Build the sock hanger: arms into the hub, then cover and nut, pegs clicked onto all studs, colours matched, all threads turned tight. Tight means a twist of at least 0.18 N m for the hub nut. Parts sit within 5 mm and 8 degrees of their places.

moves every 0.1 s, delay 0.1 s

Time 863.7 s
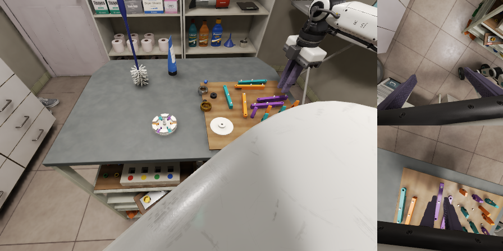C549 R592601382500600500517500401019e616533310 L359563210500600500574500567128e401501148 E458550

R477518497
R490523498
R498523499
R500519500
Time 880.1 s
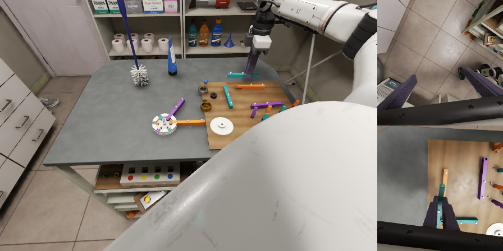C549 R561601402501600501491501400011e593532334 L359563210500600500574500567128e401501148 E458550

R450503478499515501500e490498505
R450503478500515501500e487496506
R450502478500515501500
R451502478499515500500
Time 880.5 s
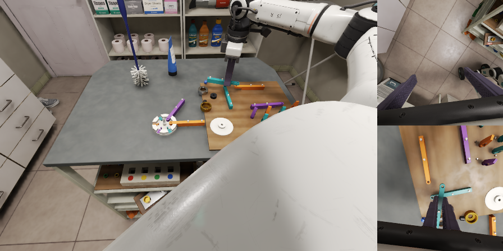C549 R539602392500600501469501405011e589531336 L359564210500600500574500567128e401501148 E458550

R451502478499515500500
R451502479500515501500
R451502479500515501500
R450502478500514500500e469498510
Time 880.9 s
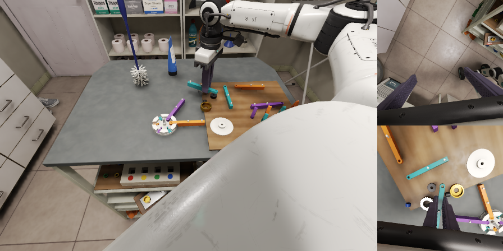C549 R517603383500600500449500414011e579531341 L359564210500600500574500567128e401501148 E458550

R450503478500514500500e468498509
R451502478500515501500e466499508
R451502478500515501500e462499507
R451502479500515500500e459500505
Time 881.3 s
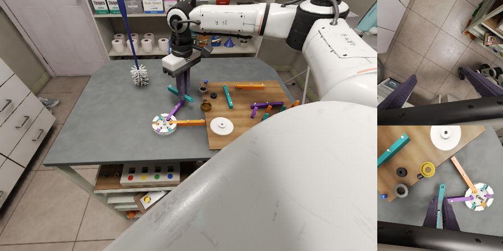C549 R495604373500600500431500428011e564531345 L359563210500600500574500567128e402501148 E458550

R451503479500514500500e459500502
R460507483500511501500
R476513490500507501500
R491514496500504501500
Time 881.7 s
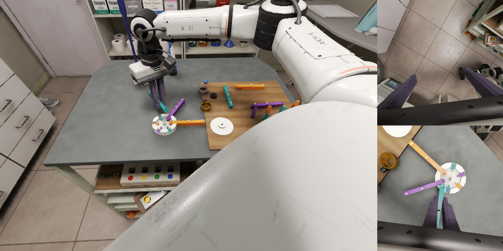C549 R474605364501600500418501443011e547531346 L359564210500600500574500567128e402501148 E458550

R498508499
hold
hold
R500504500
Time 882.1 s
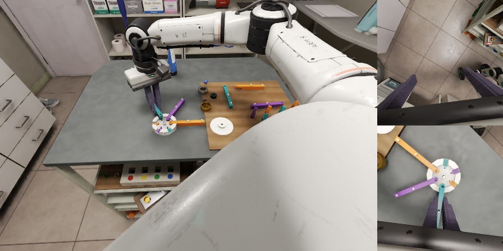C549 R472609363500600500416500446011e545533346 L359563210500600500574500567128e401501148 E458550

R500509500
R500510500
R500508500
R500507500
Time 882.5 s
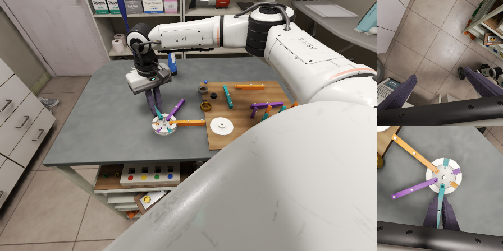C549 R472613363500600500416500446011e544534346 L359563210500600500574500567128e401501148 E458550

R500507500
R500505500
hold
hold
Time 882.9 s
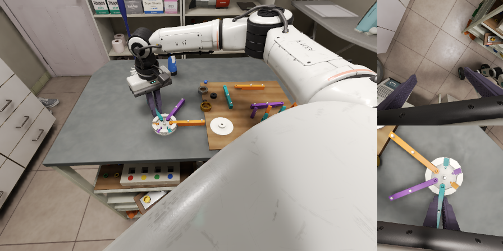C549 R472615363500600500416500446011e544535346 L359563210500600500574500567128e401501148 E458550

R500501500500500500514
hold
hold
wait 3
R500494500
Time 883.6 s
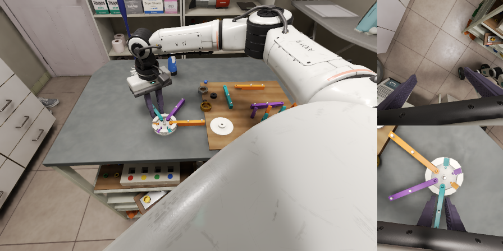C549 R472615363500600500416500446025e544535346 L359563210500600500574500567128e401501148 E458550

R500484500
R506477502500502500503
R518474507500504500500
R532478512500506500500
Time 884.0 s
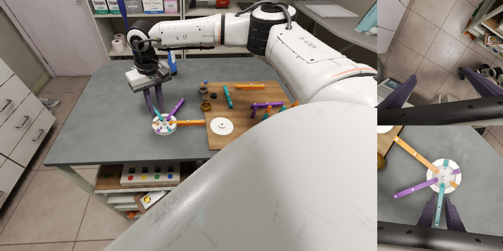C549 R473609363500600500415500447025e546533346 L359563210500600500574500567128e402501148 E458550

R542488516500508500500
R547496518500510500500
R548498518500510500500
R548498518500509499500
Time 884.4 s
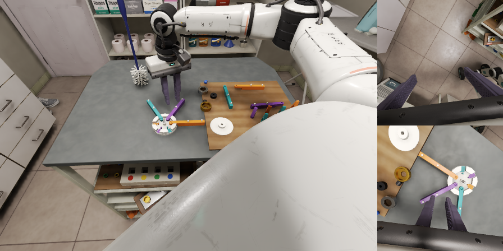C549 R490603370499600501409500458028e561531345 L359563210500600500574500567128e401501148 E458550

R548498518499509499500
R548498518499510500500
R548498518500510500500
R548497518500510499500
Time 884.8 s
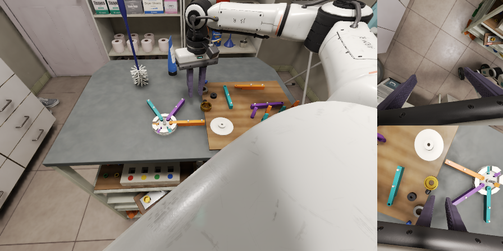C549 R511602378499600500404499471028e577531341 L359563210500600500574500567128e401501148 E458550

R548497518500510499500
R547500518500509500500
R545504517500509500500
R534511513500507499500
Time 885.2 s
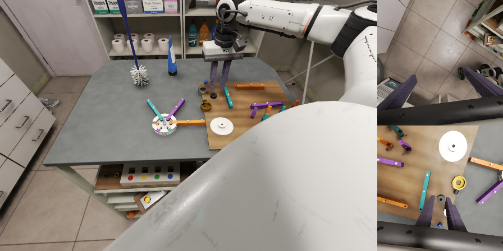C549 R533601386499600500401499486028e589532336 L359563210500600500574500567128e401501148 E458550

R518520507
R506524503501501499500
R501523500e500501501
R500516500e500499501
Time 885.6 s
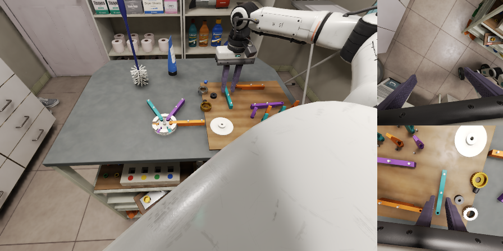C549 R542609389500600500400500493028e592533334 L359563210500600500574500567128e401501148 E458550

hold
hold
hold
R500500500
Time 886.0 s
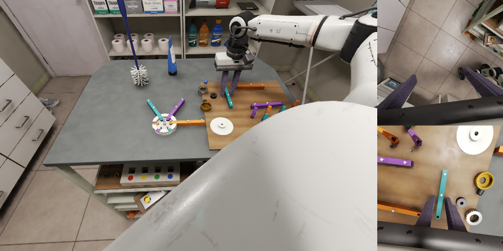C549 R542613389500600500400500493028e592533334 L359563210500600500574500567128e401501148 E458550

R500500500500500500472
hold
hold
hold
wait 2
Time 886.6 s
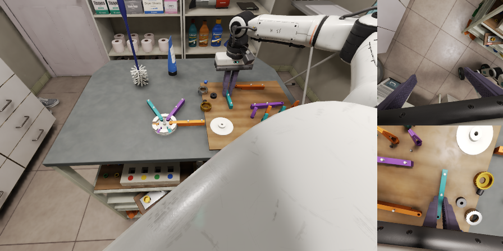C549 R542613389500600500400500493011e592533334 L359563210500600500574500567128e401501148 E458550

R499496499
R498487498
R492480492500498500500
R482479482500495500500
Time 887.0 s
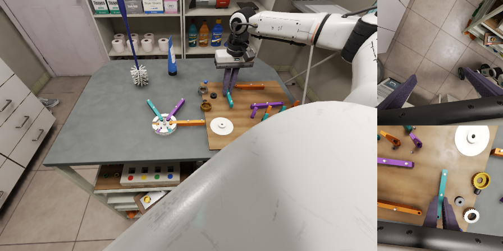C549 R542609388500600500400500492011e592533334 L359563210500600500574500567128e401501148 E458550

R472484473500493500500
R467492467499491500500
R465497465499490500500
R465500465499490500500
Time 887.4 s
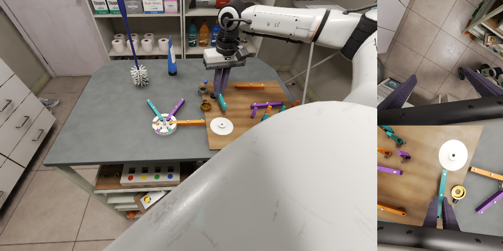C549 R529603376500600501402501480011e592532334 L359563210500600500574500567128e401501148 E458550

R465500465499491501500
R464499465499491501500e483496508
R464499464499491500500e480495510
R465499464500491500500e476498511
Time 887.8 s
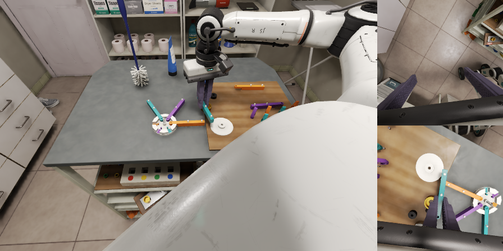C549 R513604361500600500406500466011e586532337 L359564210500600500574500567128e401501148 E458550

R465499465500490500500e473498511
R465499465499490500500e471497511
R466502466499491501500e468499510
R468505468499491501500e469500508
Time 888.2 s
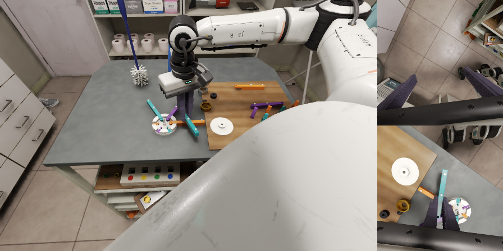C549 R498603345501600500412501453011e574530342 L359564210500600500574500567128e401501148 E458550

R476510476500493501500
R487516487
R496515496
R499507500499500500500
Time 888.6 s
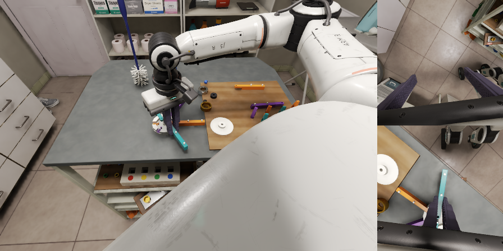C549 R489608336500600500416500446011e563531345 L359563210500600500574500567128e402501148 E458550

R500501500
hold
hold
R501505500
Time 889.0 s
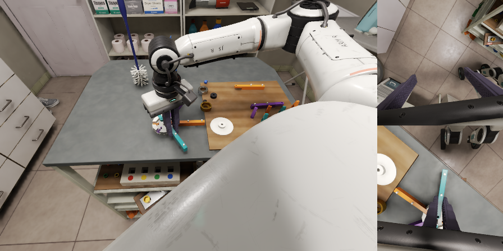C549 R489609336500600500416500446011e563532345 L359563210500600500574500567128e401501148 E458550

R500509500
R500510500
R500509500500499500500
R500508500
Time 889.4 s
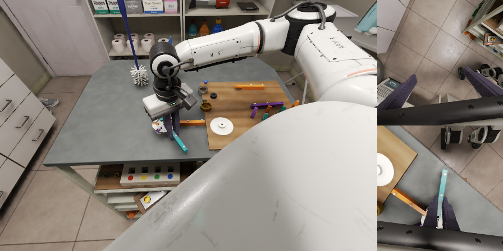C549 R489613336500600500416500446011e563533345 L359563210500600500574500567128e401501148 E458550

R500507500
R500504500
hold
R500501500500500500500
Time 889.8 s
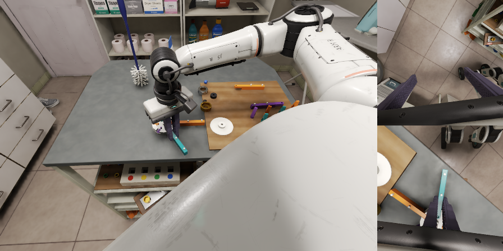C549 R489615336500600500416500445011e562534345 L359563210500600500574500567128e401501148 E458550

hold
R500501500500500500514
hold
hold
hold
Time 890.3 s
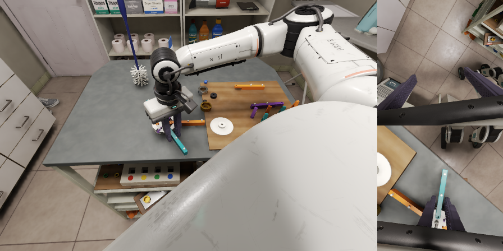C549 R489615336500600500416500445025e562534345 L359563210500600500574500567128e401501148 E458550

R500498500
R500490500
R502479501500501500503
R509471503500506500500
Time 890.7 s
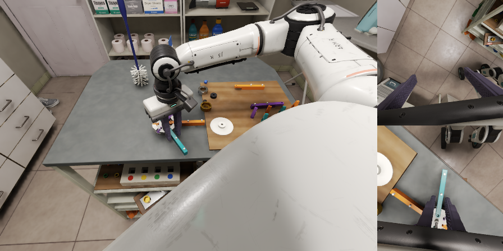C549 R489612336500600500416500445028e563534345 L359563210500600500574500567128e401501148 E458550

R518469506500512500500
R532479513500520500500
R544491517499527500500
R549497518499529500500
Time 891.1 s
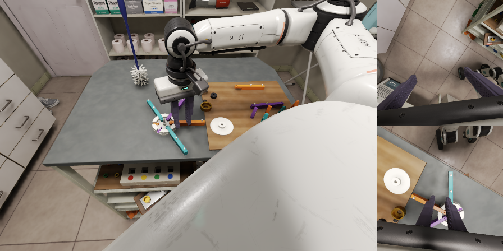C549 R500601340499600501406500467028e573530343 L359563210500600500574500567128e402501148 E458550

R549498519500530499500
R549498519500530499500
R549497518500530499500
R548497518500530499500
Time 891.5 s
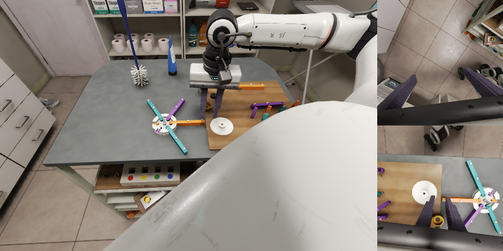C549 R522600349499600500401499513028e593532333 L359563210500600500574500567128e401501148 E458550

R548497519500530499500
R549497519500530499500
R549497519500530500500
R548498519500530500500e520506475 Le500500500
